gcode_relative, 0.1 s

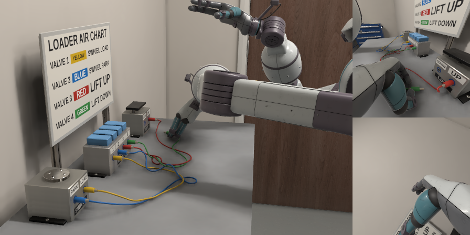R 653 -286 450, 71 70 13, 66 -71 23, 119, tips 21 -14 152, 30 130 154, 6 130 155. L 764 -255 2, 50 -3 -86, -8 -100 -1, 9, tips 24 -37 133, 26 -79 135, 9 -55 90. Camera 485 1062 488, 19 -94 -30, -98 -20 0

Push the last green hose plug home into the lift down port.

T2 G91 G1 X0.0 Y0.0 Z0.5 A0.0 B0.0 C0.0 S8.5
